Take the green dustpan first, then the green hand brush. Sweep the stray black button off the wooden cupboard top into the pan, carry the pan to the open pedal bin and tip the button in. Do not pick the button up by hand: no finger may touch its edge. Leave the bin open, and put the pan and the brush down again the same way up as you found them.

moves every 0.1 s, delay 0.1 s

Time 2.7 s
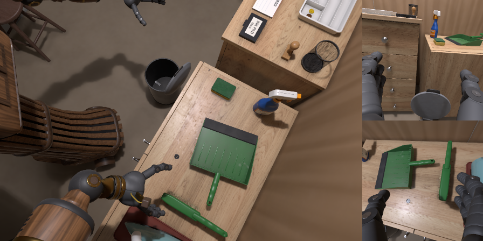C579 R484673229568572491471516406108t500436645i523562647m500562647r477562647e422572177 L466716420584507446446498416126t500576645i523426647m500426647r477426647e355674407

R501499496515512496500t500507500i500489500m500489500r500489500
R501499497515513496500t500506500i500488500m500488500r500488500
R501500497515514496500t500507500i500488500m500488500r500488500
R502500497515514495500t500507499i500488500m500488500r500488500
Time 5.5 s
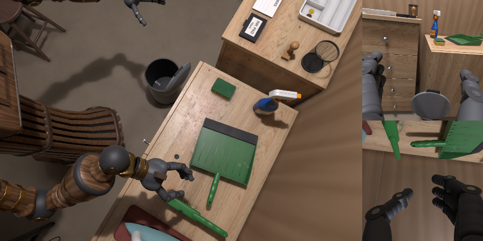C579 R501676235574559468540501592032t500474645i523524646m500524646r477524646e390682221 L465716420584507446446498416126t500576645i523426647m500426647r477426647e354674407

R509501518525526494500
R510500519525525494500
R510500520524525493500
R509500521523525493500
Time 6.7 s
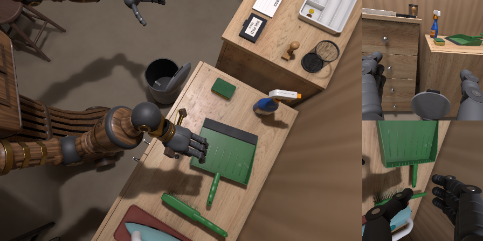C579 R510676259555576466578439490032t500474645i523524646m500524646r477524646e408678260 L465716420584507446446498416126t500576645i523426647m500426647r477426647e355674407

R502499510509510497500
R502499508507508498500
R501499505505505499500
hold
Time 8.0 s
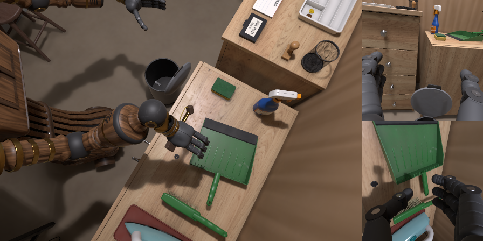C579 R511687263553578468574439473032t500474645i523524646m500524646r477524646e410685263 L466727420584507446446498416126t500576645i523426647m500426647r477426647e355682406

R500521499e499520500 L500520500e501520500
R500520500e500520500 L500519500e500520500
R500519500e500520501 L499519500e499520500
R500518500e500520501 L499518500e498520500
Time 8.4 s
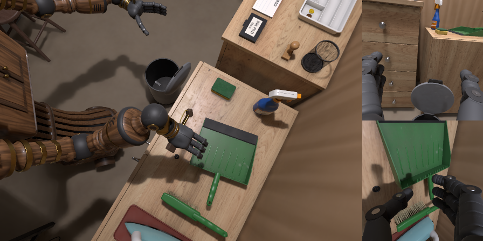C579 R511696262553578468574439473032t500474645i523524646m500524646r477524646e409694263 L466736420584507446446498416126t500576645i523426647m500426647r477426647e356690406

R499518500e501520501 L500518500e499520500
R499519500e500520501 L500520500e500520500
R500519500e500520501 L500520500e500520500
R500516500e502519501 L500515500e497521501
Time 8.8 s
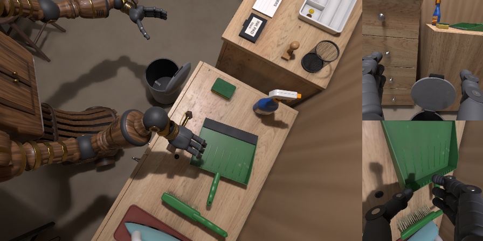C579 R511706262553578468574439473032t500474645i523524646m500524646r477524646e409705263 L465746420584507446446498416126t500576645i523426647m500426647r477426647e356701406

R500509500e503514501 L500508500e494516501
hold
hold
hold
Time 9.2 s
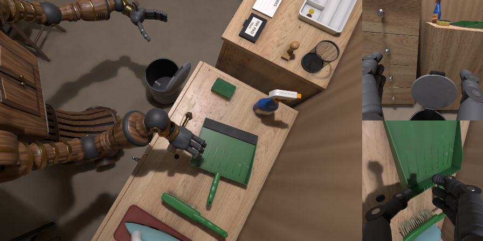C579 R511708263553578468574438473032t500474645i523524646m500524646r477524646e410709263 L465748420584507446446498416126t500576645i523426647m500426647r477426647e354706407

hold
hold
R499512499
R499523499
R499527499
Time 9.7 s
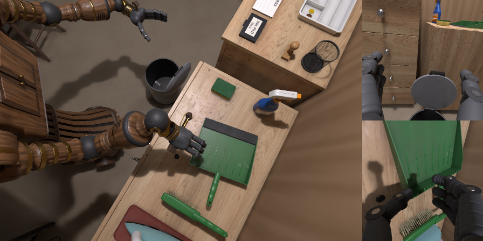C579 R511710262553578468574439473032t500474645i523524646m500524646r477524646e409709263 L465748420584507446446498416126t500576645i523426647m500426647r477426647e354705407

R500525500
R500524500
R500521500
R499517500
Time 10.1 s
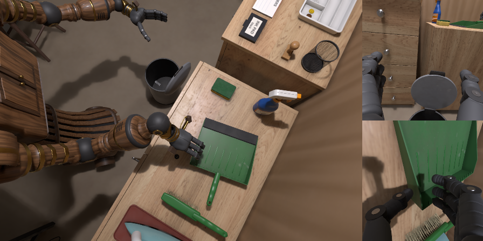C579 R511722262553578468574439473032t500474645i523524646m500524646r477524646e404712261 L465748420584507446446498416126t500576645i523426647m500426647r477426647e354705407

R499514500
R499508500
hold
hold
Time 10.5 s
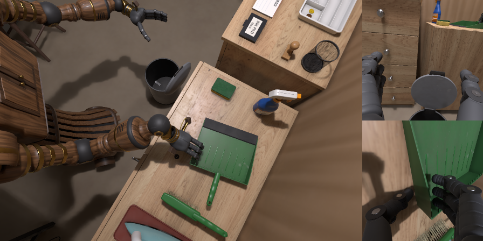C579 R511727262553578468574439473031t500475645i523524646m500524646r477524646e403713261 L465748420584507446446498416126t500576645i523426647m500426647r477426647e354705407

hold
Rt500505500i500495500m500495500r500495500
hold
Rt500505500
Rt500505500i500495500m500495500r500495500
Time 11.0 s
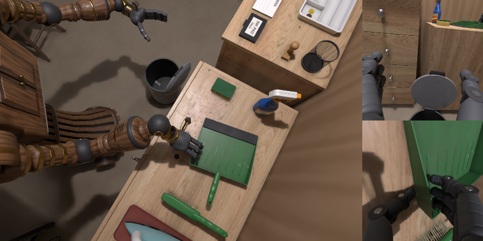C579 R511727262553578468574439473022t500480645i523520646m500520646r477520646e402713260 L465748420584507446446498416126t500576645i523426647m500426647r477426647e354705407

Rt500505500i500495500m500495500r500495500
Rt500505500m500495500r500495500
Rt500505500i500495500m500495500r500495500
Rt500505500i500495500m500495500r500495500
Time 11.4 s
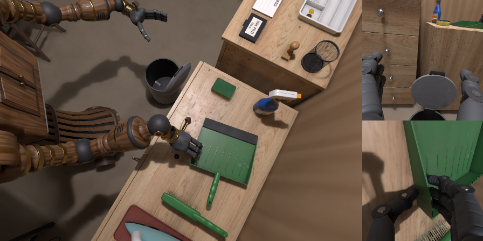C579 R511727262553578468574439473011t500485645i523515646m500514646r477514646e402713260 L465748420584507446446498416126t500576645i523426647m500426647r477426647e354705407

Rt500505500i500495500m500495500r500495500
Rt500505500i500495500m500495500r500495500
Rt500499500i500495500m500495500r500500499
Rt500499500i500495500m500498500
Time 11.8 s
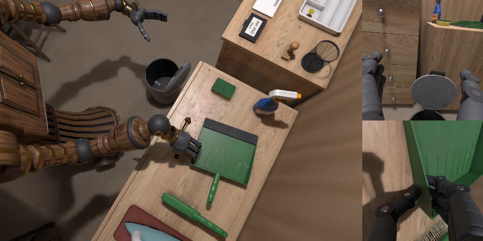C579 R511727262553578468574439473004t500488645i523509647m500510647r477511647e402713260 L465748420584507446446498416126t500576645i523426647m500426647r477426647e354705407

Rt500502499i500500499r500498499
Rt500513495i500496498m500494498r500492498
Rt500524488i500490495m500489494r500486495
Rt500529482i500485493m500484492r500483493
Rt500526484
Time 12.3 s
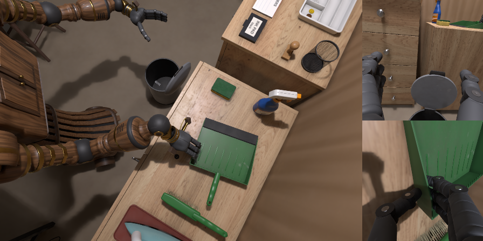C579 R511727262553578468574439473000t500491644i523507646m500508647r477511647e402713260 L465748420584507446446498416126t500576645i523426647m500426647r477426647e354705407

Rm500484492r500482492
Rt500523487m500483492
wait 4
R500498500i500484492m500483491
hold
R500498500
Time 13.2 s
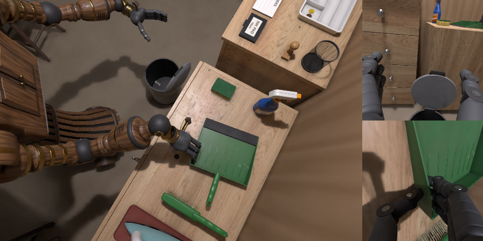C579 R511727262553579468575439473000t500493643i523507646m500508647r477510647e403713260 L465748420584507446446498416126t500576645i523426647m500426647r477426647e354705407

hold
R500498499499500499500
R500497499
R499487500499500497500
R499476501499500495500
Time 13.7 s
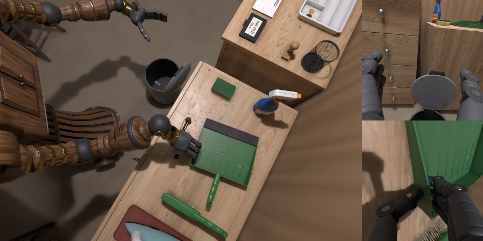C579 R511726262553578467574439473000t500493643i523507646m500508647r477510647e403712261 L466748420584507446446498416126t500576645i523426647m500426647r477426647e354705407

R499471500499499495500
R499471498498497495500
R499480495499492497500t500522488i500483491m500482491
R499491493500487498500
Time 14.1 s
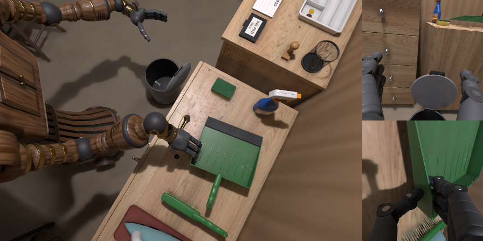C579 R511715262559574468571434477000t500493643i523508647m500508647r477510647e403712260 L465748420584507446446498416126t500576645i523426647m500426647r477426647e354705407

R499496491500483499500
R499496490499482499500
R500495491499482499500
R501496492499482499500
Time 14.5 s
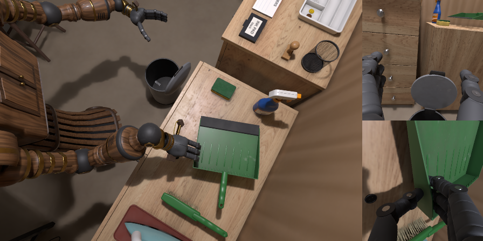C579 R511713259564574481575434494000t500493643i523508647m500508647r477510647e403714249 L466748420584507446445498416126t500576645i523426647m500426647r477426647e354705407

R504496493500482499500
R506495493500482499500
R508495493500482500500
R510496493500482500500
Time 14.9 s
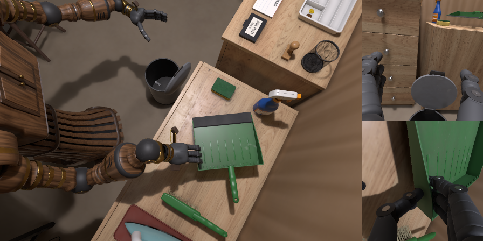C579 R513711256567574501573434517000t500493643i523508647m500508647r477510647e405710226 L466748420584507446445498416126t500576645i523426647m500426647r477426647e354705407

R513496492500482500500
R514496491500482500500
R515496490501482500500t500521489i500482490m500481490
R516497489501482500500
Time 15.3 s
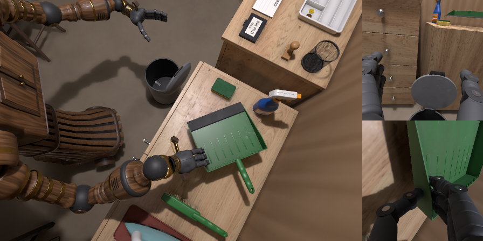C579 R518711253564575516568435535000t500493643i523508647m500509647r477510647e409705215 L466748420584507446446498416126t500576645i523426647m500426647r477426647e354705407

R517497487501482501500
R516499485501482501500
R516500483501482500500
R516501482502482500500
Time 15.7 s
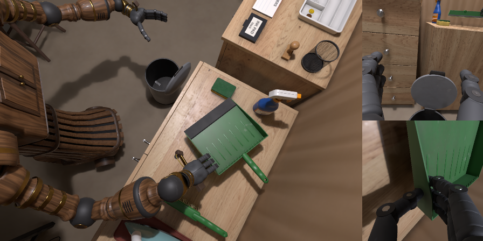C579 R525710248555577533557437552000t500493643i523508646m500508647r477510647e416696206 L466748420584507446446498416126t500576645i523426647m500426647r477426647e354705407

R515502480502482500500
R513504479501482500500
R511506478501483500500
R510507478502483500500
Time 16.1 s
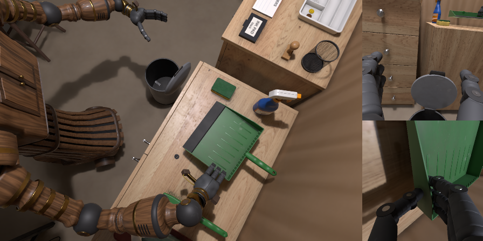C579 R532712240543577547542437565000t500492643i523508647m500508647r477510647e424689204 L465748420584507446446498416126t500576645i523426647m500426647r477426647e354705407

R508508479502483499500
R505508481502485498500
R503508484502487498500t500520490r500483491
R502508487501489498500
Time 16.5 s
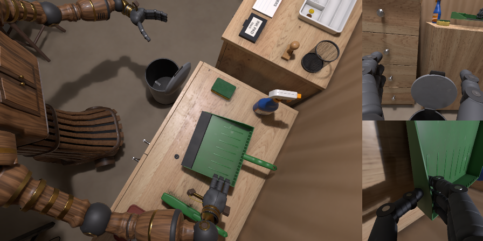C579 R535716231530575558524435572000t500492643i523508647m500508647r477510647e432682206 L466748420584507446446498416126t500576645i523426647m500426647r477426647e354705407

R500513493499492499500
R499518498498496500500
R499519500497499501500
R499517500496500501500
